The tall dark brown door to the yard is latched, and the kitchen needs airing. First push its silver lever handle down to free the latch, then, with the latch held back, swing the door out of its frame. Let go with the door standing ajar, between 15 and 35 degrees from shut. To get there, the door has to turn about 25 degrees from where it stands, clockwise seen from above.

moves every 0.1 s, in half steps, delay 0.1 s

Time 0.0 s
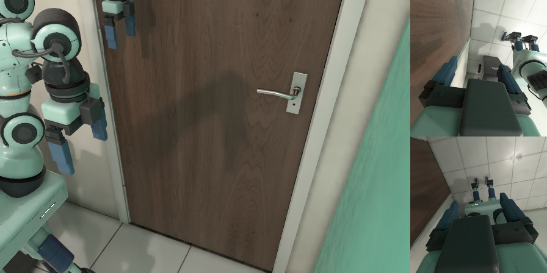C539 R444618380500600500463500407094e375579359 L437624521500600500463500407094e385575467

hold
L513504496506500499500
L536512491514502497500
L564522481527504496500
L589532471535506494500
L605538463540508491500
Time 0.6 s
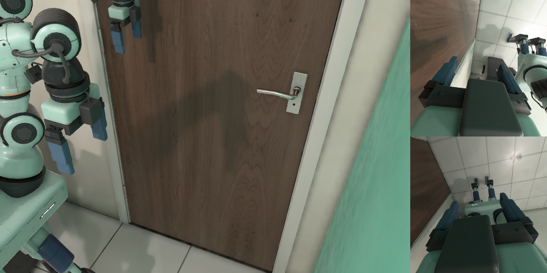C539 R444618380500600500463500407094e375579359 L446628518502599513462513409094e385575466

L613540457541508488500
L616540455541508484500
L615538453540508482500
L614538452538508481500
L615538449538510481500
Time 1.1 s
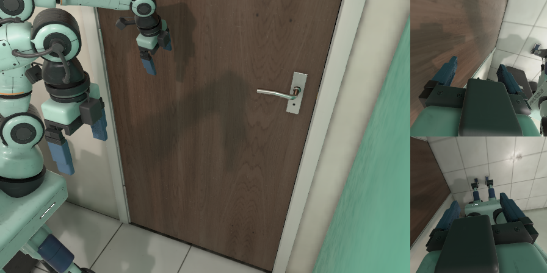C539 R444618380500600500463500407094e375579359 L471637509514589543460545420094e391576466

L615540449537510479500
L616540451537510479500
L616536451536510478500
L617534452537510475500
L615532453535512471500
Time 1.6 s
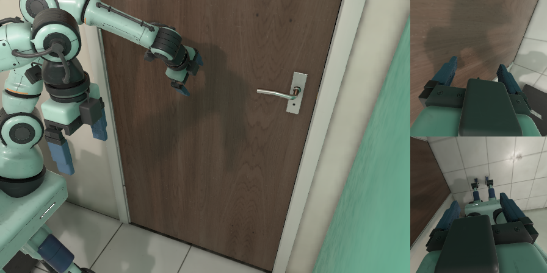C539 R444618380500600500463500407094e375579359 L497645498530570564464571439094e408582472

L613530457534512470500
L608528461534514470500
L605526468532514470500e589566504
L598522473532514470500
L593518480531514469500
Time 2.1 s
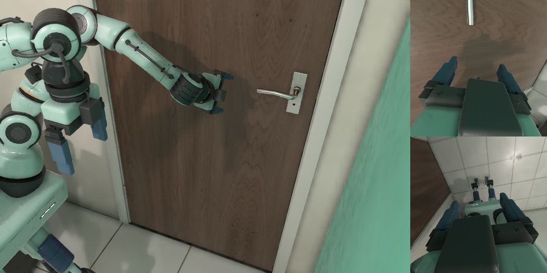C539 R444618380500600500463500407094e375579359 L521651489550544574477590463094e429596473

L589514485531514469500
L582512490530516467500
L575508498530516467500
L568504506529516468500
L558500513526514471500
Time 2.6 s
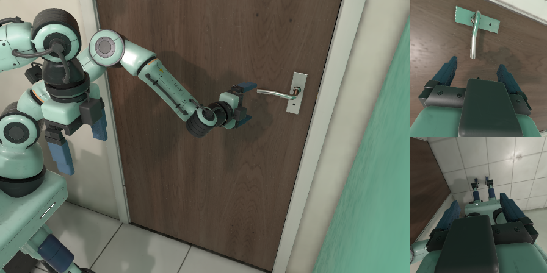C539 R444618380500600500463500407094e375579359 L540654486566512574498599486094e442610471

L547498514523512475500
L531496513515510481500
hold
L504498507503502496500
L499500503
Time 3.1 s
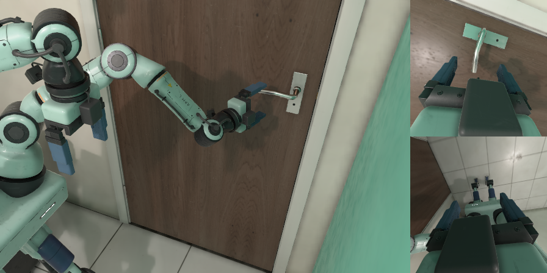C539 R444618380500600500463500407094e375579359 L546653488572496570510599496094e445616471

hold
L500500500500500500486
L512496514
L529490535500500500481
L545486554
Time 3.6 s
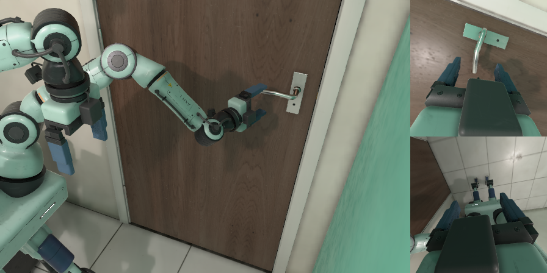C539 R444618380500600500463500407094e375579359 L549653492572496570510599496061e446617471

L552486559500500500482e513532512
L545488549e513532512
L531494536
L518496518
hold
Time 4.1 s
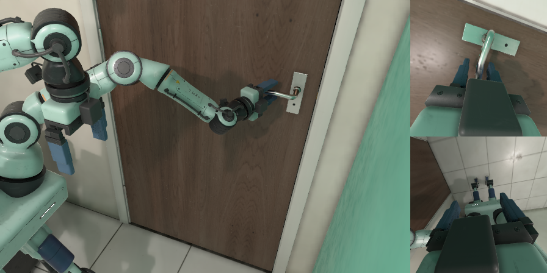C539 R444618380500600500463500407094e375579359 L557651500571496570510599496042e448622473

L502500504
L499500503500500500460
L500500500500500500460
L500500500500500500465
hold
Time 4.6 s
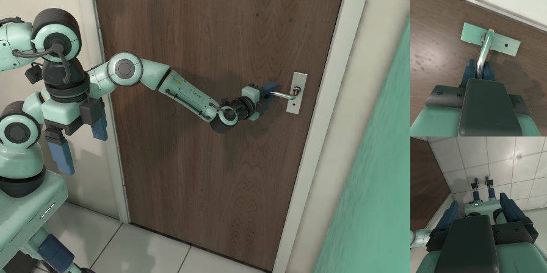C539 R444618380500600500463500407094e375579359 L557651501572496570510599495021e448623473

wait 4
L500496500
L500494500
hold
hold
L500500500498500492500
L500506500493500481500
L502516499490500471500
L502524499485498461500
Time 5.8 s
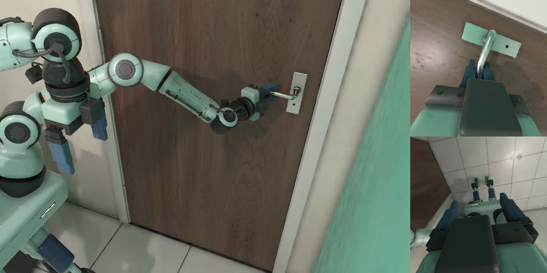C539 R444618380500600500463500407094e375579359 L557652501571493570517598493020e449625473

L504528498483498457500e521550485
L505528497480500456500e524548472
L507528496481500458500e523548462
L510526497481500458500e523554457
L512524496483500457500e522564455
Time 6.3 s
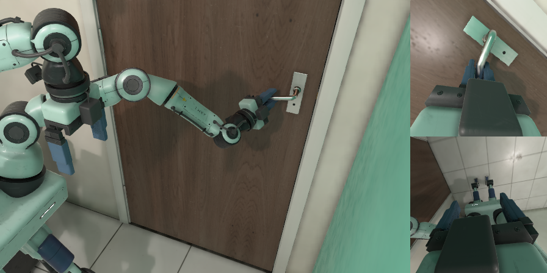C539 R444618380500600500463500407094e375579359 L558657500566479572547586482020e454636467

L513524496483500457500e520572454
L512520496486500462500e515570459
L511516495487502469500e512562465
L504510485490504480500
L493506472495506489500
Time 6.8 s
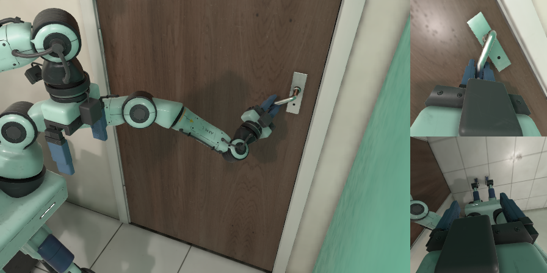C539 R444618380500600500463500407094e375579359 L560662499559469575569567473020e457649459

L478502444497510495500
L464502420498514496500
L449502398496518497500
L439502387497522499500
L431498385501522506500
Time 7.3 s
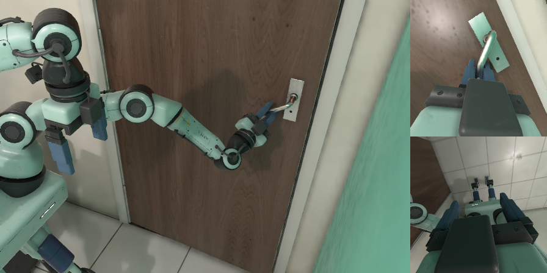C539 R444618380500600500463500407094e375579359 L553662485565469569568565466020e455634457

L424494388507522514500e473416491
L419488397513522522500
L416482403521522528500
L416480412524520530500
L419478420525518532500
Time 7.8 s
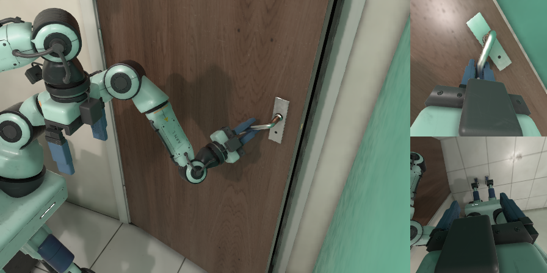C539 R444618380500600500463500407094e375579359 L535660461580474553551577461020e448615455

L427478429527516531500
L433476437530516532500
L443476448529514530500
L452478457529512530500
L464480469526508525500
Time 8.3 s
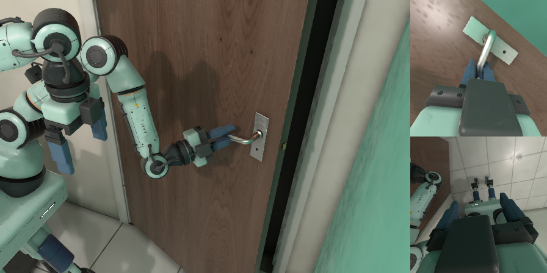C539 R444618380500600500463500407094e375579359 L520655447591486539525594475020e437599455

L475482477522506522500
L487486487519504520500
L494488492516502514500
L497494495509502509500
L498498496504502504500
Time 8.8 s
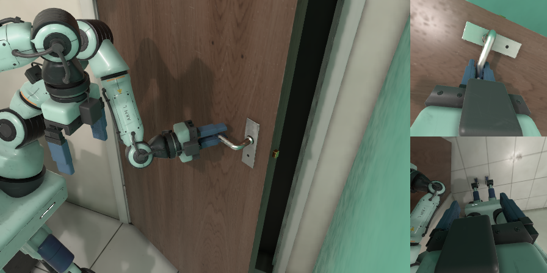C539 R444618380500600500463500407094e375579359 L515651444594494534510599490020e431594456

hold
hold
L501496497504500503531
L499496498506500504540
L487498493504498504535
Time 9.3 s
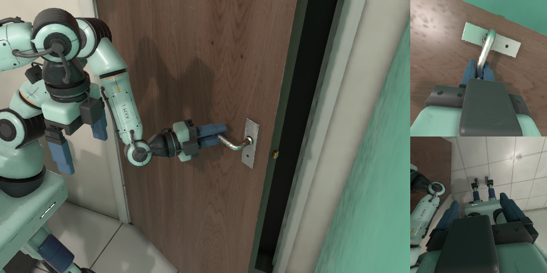C539 R444618380500600500463500407094e375579359 L515650443594495533509599490046e430593456

L472502485
L449502470501500502500
L429502457
L419502449
L419502451
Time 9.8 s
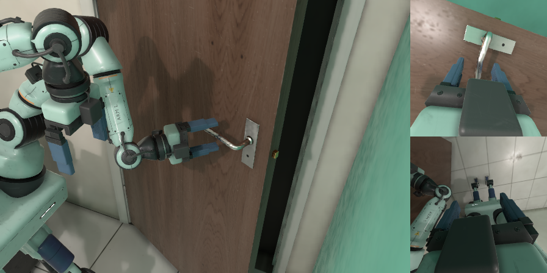C539 R444618380500600500463500407094e375579359 L506651437594496533507599492066e428591454

L436502461
L454502471
L475502486
hold
L497500499
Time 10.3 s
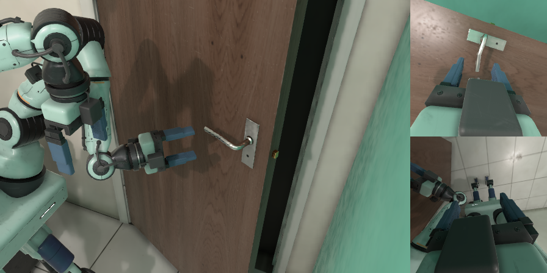C539 R444618380500600500463500407094e375579359 L494651430594496533507599492066e428591451

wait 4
L501502502
hold
L500502500
L500502500
hold
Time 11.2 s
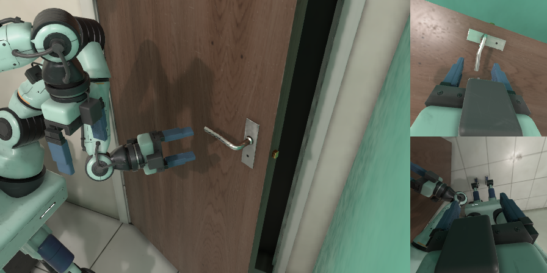C539 R444618380500600500463500407094e375579359 L494651430594496533507599492066e428591450

hold
hold
hold
hold
hold
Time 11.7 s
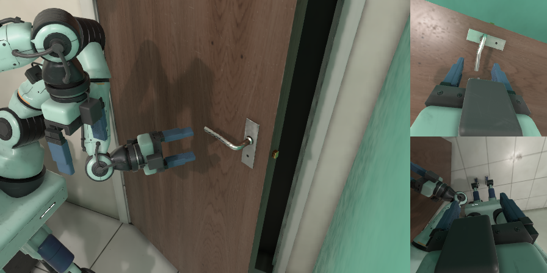C539 R444618380500600500463500407094e375579359 L494651430594496533507599492066e428591450

hold
hold
hold
hold
hold
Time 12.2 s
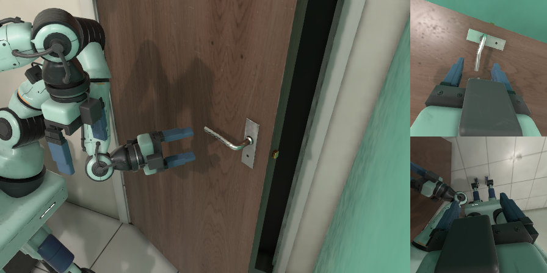C539 R444618380500600500463500407094e375579359 L494651430594496533507599492066e428591450

done
